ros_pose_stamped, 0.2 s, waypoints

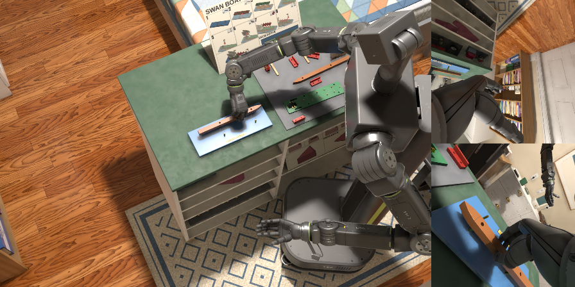R 470 -199 60, 22 15 -96, -53 85 1, 13, tips 13 26 104, 20 52 105, 5 52 105, -8 35 47, -18 35 43. L 343 345 219, 88 38 28, -45 52 72, 81, tips 13 10 103, 18 -89 104, 3 -90 105, -11 -90 102, -24 -88 86. Base. Camera 423 824 1866, 6 -44 -90, -100 -8 -3
right_pose: {position: {x: 0.4700, y: -0.1993, z: 0.0595}, orientation: {x: -0.273, y: 0.953, z: 0.043, w: 0.128}}
right_gripper: {position: 0.0132}
right_thumb: {thumb_x: 0.0129, thumb_y: 0.0260, thumb_z: 0.1041}
right_index: {index_x: 0.0202, index_y: 0.0519, index_z: 0.1054}
right_middle: {middle_x: 0.0048, middle_y: 0.0517, middle_z: 0.1054}
right_ring: {ring_x: -0.0080, ring_y: 0.0352, ring_z: 0.0470}
right_little: {little_x: -0.0184, little_y: 0.0353, little_z: 0.0427}
left_pose: {position: {x: 0.3426, y: 0.3447, z: 0.2185}, orientation: {x: 0.131, y: 0.587, z: 0.470, w: 0.646}}
left_gripper: {position: 0.0806}
left_thumb: {thumb_x: 0.0127, thumb_y: 0.0104, thumb_z: 0.1033}
left_index: {index_x: 0.0177, index_y: -0.0891, index_z: 0.1042}
left_middle: {middle_x: 0.0033, middle_y: -0.0896, middle_z: 0.1052}
left_ring: {ring_x: -0.0105, ring_y: -0.0901, ring_z: 0.1021}
left_little: {little_x: -0.0236, little_y: -0.0879, little_z: 0.0857}
base: {forward: 0.0000, left: 0.0000, turn_left: 0.000}

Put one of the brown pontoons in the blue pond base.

right_pose: {position: {x: 0.4703, y: -0.1993, z: 0.0579}, orientation: {x: -0.272, y: 0.953, z: 0.042, w: 0.128}}
right_gripper: {position: 0.0004}
right_thumb: {thumb_x: 0.0144, thumb_y: 0.0412, thumb_z: 0.0990}
right_index: {index_x: 0.0184, index_y: 0.0451, index_z: 0.1026}
right_middle: {middle_x: 0.0045, middle_y: 0.0438, middle_z: 0.1021}
right_ring: {ring_x: -0.0082, ring_y: 0.0344, ring_z: 0.0476}
right_little: {little_x: -0.0179, little_y: 0.0343, little_z: 0.0437}
left_pose: {position: {x: 0.3429, y: 0.3446, z: 0.2188}, orientation: {x: 0.128, y: 0.585, z: 0.468, w: 0.650}}
left_thumb: {thumb_x: 0.0126, thumb_y: 0.0103, thumb_z: 0.1033}
left_index: {index_x: 0.0178, index_y: -0.0890, index_z: 0.1043}
left_middle: {middle_x: 0.0033, middle_y: -0.0895, middle_z: 0.1053}
base: {forward: 0.0004, left: -0.0005, turn_left: 0.001}
